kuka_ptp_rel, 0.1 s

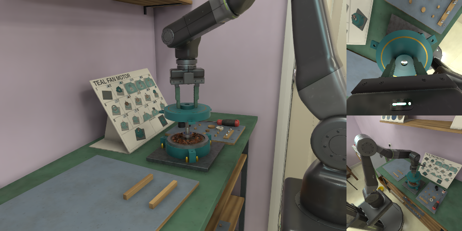R joints 14 27 85 0 67 48, 497 -174 185, 1 0 -100, -88 -48 0, 49. Torso joints 454. Base. Camera 187 648 403, 39 -88 -28, -92 -40 -3

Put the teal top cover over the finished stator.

PTP_REL {A1 0.01, A2 1.00, A3 0.86, A4 -0.01, A5 -1.86, A6 0.01}
GRIP(38.7)
